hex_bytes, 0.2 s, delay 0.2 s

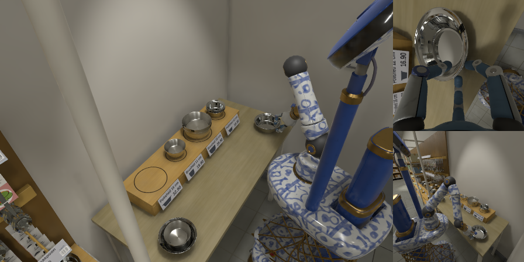R 424 1052 1256, -35 84 42, 55 55 -63, 30, tips 0 -23 146, 20 11 147, -20 11 146. Camera 1107, -4 65 76, 100 5 0

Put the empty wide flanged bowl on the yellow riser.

7F87F980E800800800C9D800800800800800800800800800
